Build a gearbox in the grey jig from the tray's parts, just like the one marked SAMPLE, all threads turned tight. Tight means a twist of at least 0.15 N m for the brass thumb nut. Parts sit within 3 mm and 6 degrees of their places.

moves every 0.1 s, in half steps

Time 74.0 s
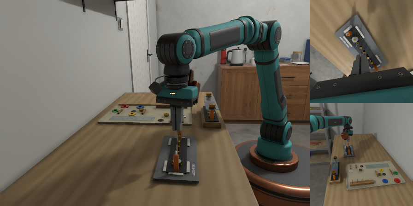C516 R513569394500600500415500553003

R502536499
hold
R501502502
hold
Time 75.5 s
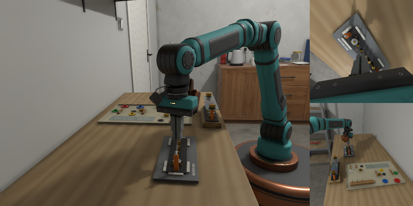C516 R513575394500600500415500553003

R502508503
R502510503
R502508503
R501510502
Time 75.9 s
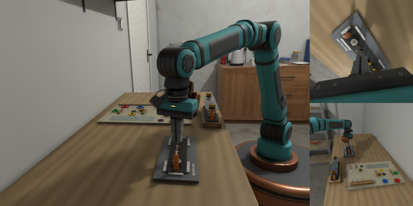C516 R513577394500600500415500553003

R501508502
R501510502
R501508502
R501508502
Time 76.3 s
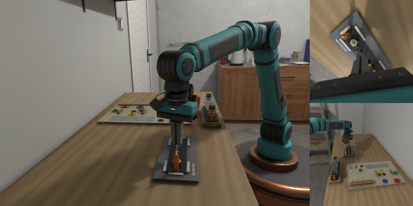C516 R513579394500600500415500553003

R501508502
R502508503
hold
hold
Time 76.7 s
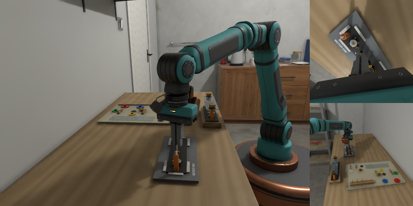C516 R513580394500600500415500553003

R503498501
hold
hold
R501498502500500500511
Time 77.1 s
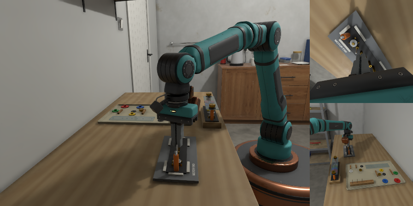C516 R513580394500600500415500553004

R501496502
R501494502
R502490503
R502474503
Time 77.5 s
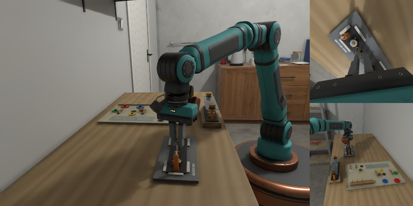C516 R513580394500600500415500553014

R502458511
R503452543
R505458584
R507472621
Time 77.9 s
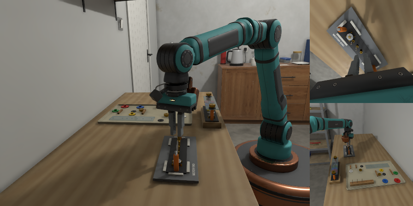C516 R513573402500600500415500553014

R507484637
R509494643
R509498643
R509498643
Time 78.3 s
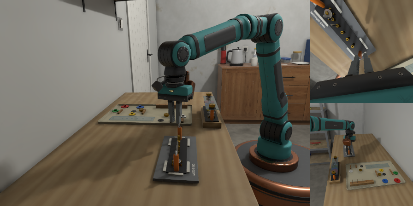C516 R515572426500600499415501553014

R507496644
R507496644
R507496644501502502500
R509496643
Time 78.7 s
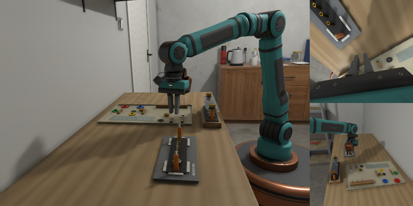C516 R515572450500600499415500553014

R507496644
R507496642
R507496642
R507498642
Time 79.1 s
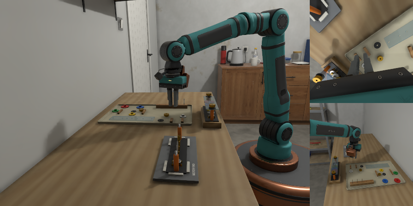C516 R516572471500600499415500553014

R508496644
R506498645
R508496644
R507498642
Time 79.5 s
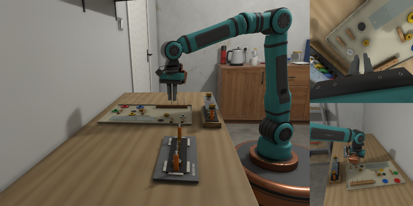C516 R518572499500600499415500553014

R507496642
R506498641
R506500633
R505508606
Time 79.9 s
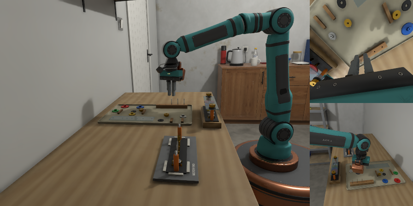C516 R518572519500600499415500553014

R504514573
R501514539
hold
hold
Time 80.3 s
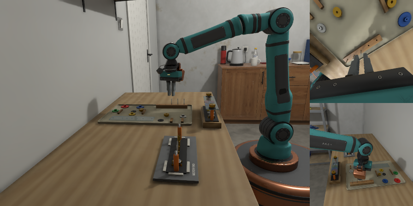C516 R519575529500600499415500553014

hold
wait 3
R502498496
hold
hold
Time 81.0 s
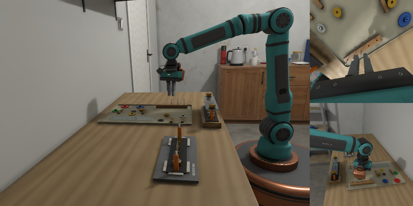C516 R519575529500600500415500553014

hold
hold
R503508501
R503520501
R503530501
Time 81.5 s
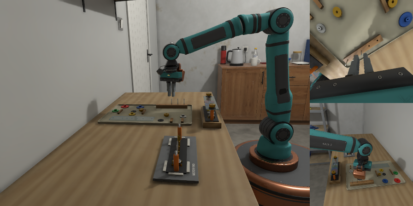C516 R519576529500600500415500553014

R502532499
R502528499
R502524499
hold
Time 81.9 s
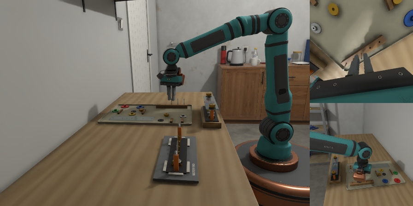C516 R519582529500600500415500553014

R503506501
hold
hold
R500498500
hold
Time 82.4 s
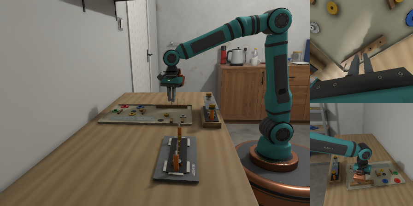C516 R519583529500600500415500553014

hold
R502496499500500500486
hold
hold
R503492501
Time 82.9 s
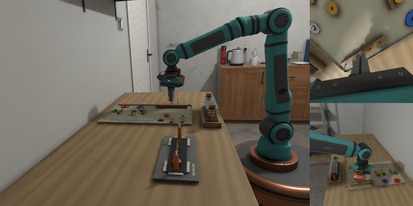C516 R519582528500600500415500553003

R503478501
R503456501
R502424499
R501398494
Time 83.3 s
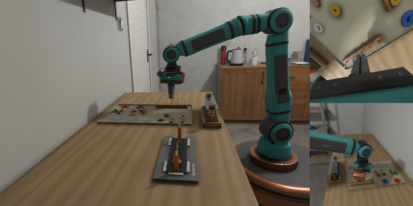C516 R519577529500600500415500553003

R499398465
R498420430
R497454395
R497480376
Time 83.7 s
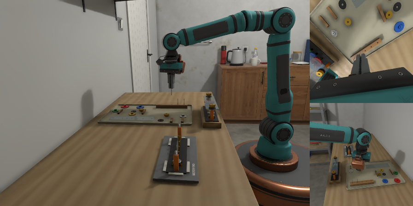C516 R519563522500600500415500553003

R498494366
R497498365
R497498365
R497498365
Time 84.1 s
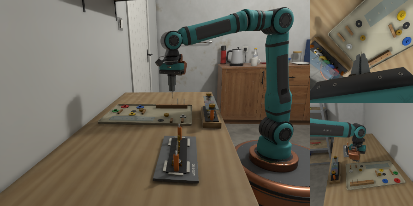C516 R518561497500600501415499553003

R497500365
R497498365499502498500
R497498365
R497500365
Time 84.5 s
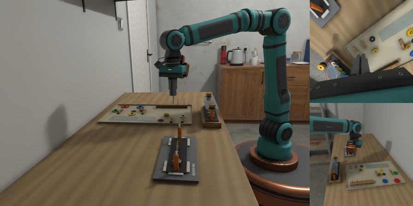C516 R517561476500600501416500554003

R496500365498500501500
R496498365
R497498366
R497498366
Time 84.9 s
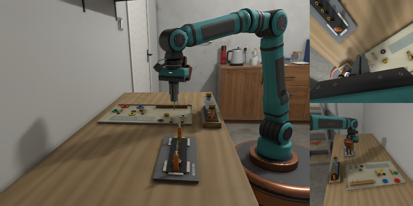C516 R516561450500600501416499554003

R497498366
R497498366
R497500366
R497498366
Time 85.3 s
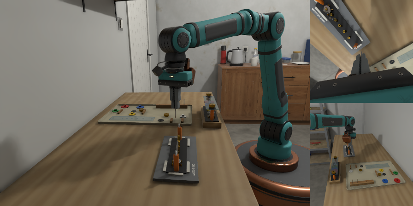C516 R515561427500600501416499554003

R495498367
R496502372
R498524394
R499548425
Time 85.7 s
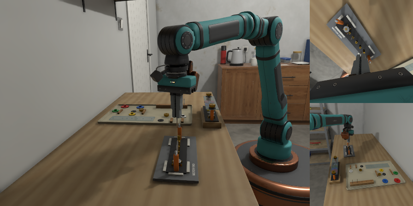C516 R514562407500600501416499554003

R500560460
R502554484
R502532496
R503514501
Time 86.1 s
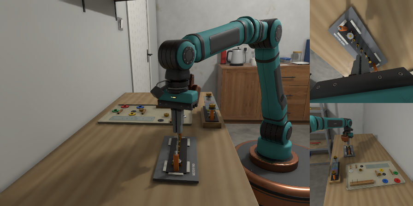C516 R514572400500600500416500554003

R501502502500502500500
hold
hold
hold
R501500502
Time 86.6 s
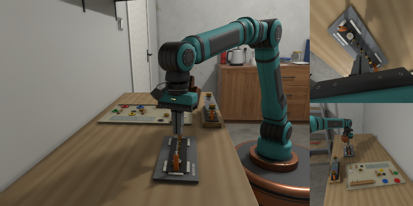C516 R514573400500600500416500555003

R501506502
R501508502
R501510502
R501508502
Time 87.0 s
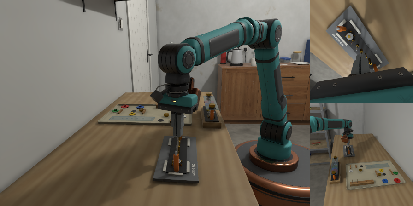C516 R514574400500600500416500555003

R503510501
R503510501
R504510502
R501510502
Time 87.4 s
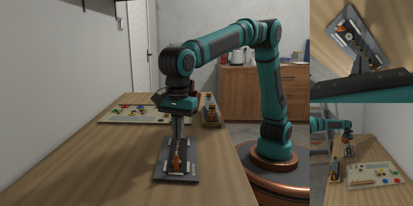C516 R514577400500600501416500555003

R501510502
R501510502
R501510502
R502508503
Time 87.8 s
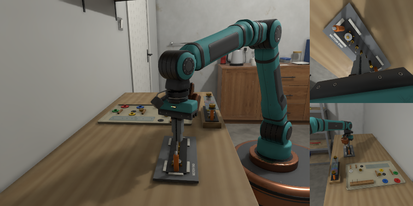C516 R514579400500600501416500555003

R502508503
hold
hold
hold
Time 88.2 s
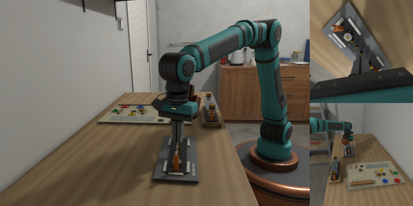C516 R514580400500600500416500555003

R501498502500500500511
R501496502
hold
R503490501
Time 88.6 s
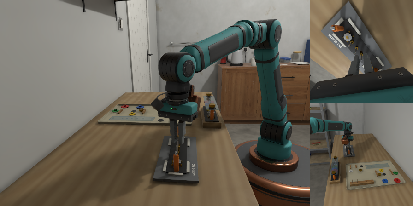C516 R514580400500600500416500555014

R503476501
R503460508
R505454540
R508458578
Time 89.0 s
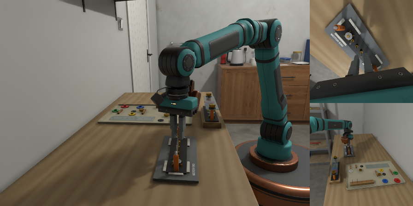C516 R514576400500600500416500555014

R513472611
R515482629
R516492633
R515496636
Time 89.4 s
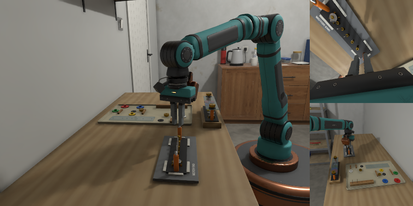C516 R516572421500600500416500555014

R515498636
R515498636
R515496636
R516496638
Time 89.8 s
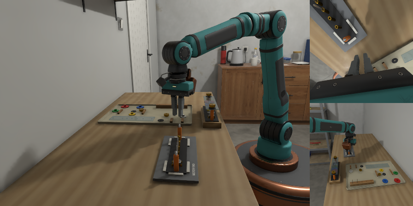C516 R519572444500600500416500555014

R516496638
R515498636
R515496636
R515496636
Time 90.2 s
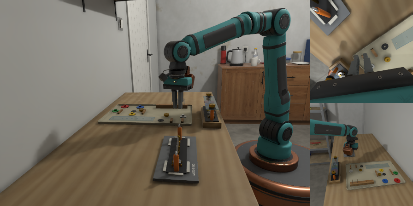C516 R521572467500600500416500555014

R515496636
R515498636
R515498636
R515498636
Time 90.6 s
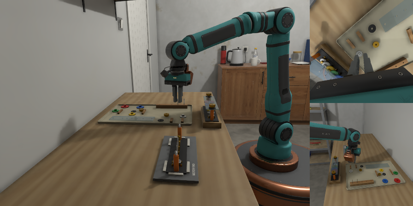C516 R523572490500600499416500555014

R515496636
R515496636
R514498634
R513500625
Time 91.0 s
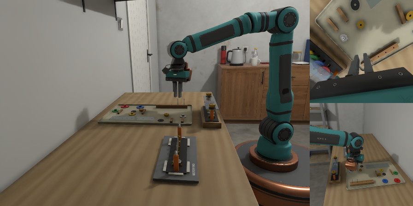C516 R525572510500600499416500555014

R510508599502502499500
R508514567
R504514536
hold
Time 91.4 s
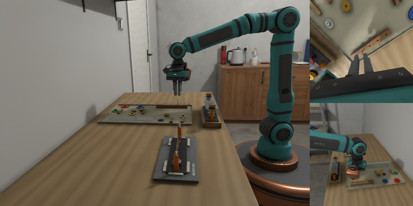C516 R527574526501600499417501556014

R502500503501500502500
hold
hold
R502508499
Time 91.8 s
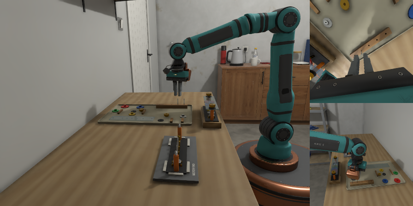C516 R527575527500600500417500556014

R502520499
R502530499
R503532501
R503530501
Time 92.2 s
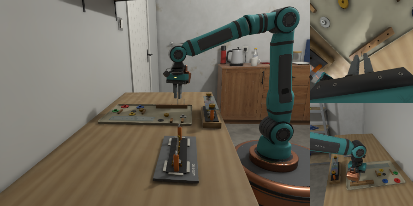C516 R527579527500600500417500556014

R501524502
R500516500
hold
hold
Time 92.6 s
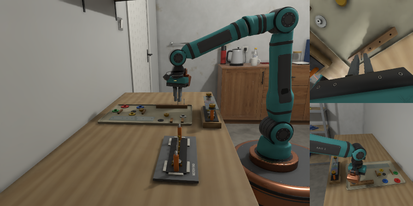C516 R527583527500600500417500556014

hold
R503496501500500500486
hold
R503494501
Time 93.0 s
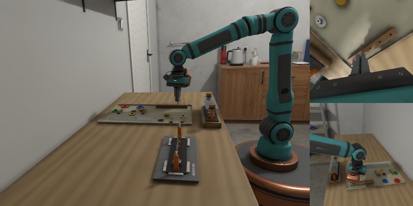C516 R527583527500600500417500556003

R502492499
R502476499
R502456499
R502422499
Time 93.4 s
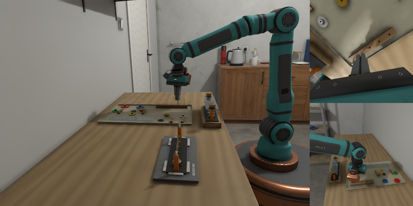C516 R527580527500600500417500556003

R501398494
R499400462
R494422427
R491456390
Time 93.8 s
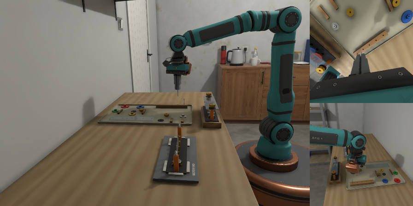C516 R527564522500600500417500556003

R487480374
R489494365
R488496364
R490498362
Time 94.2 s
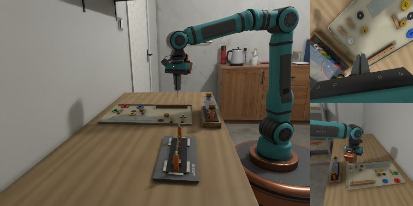C516 R525562503500600501417500556003

R488498364
R488500364
R487500362
R487500362
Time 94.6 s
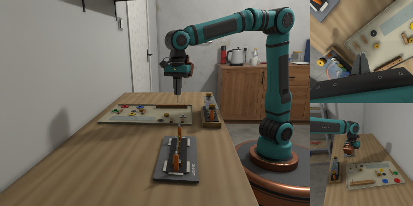C516 R522562477500600501417500556003

R488500364
R488500364
R488498364498502501500
R488498364
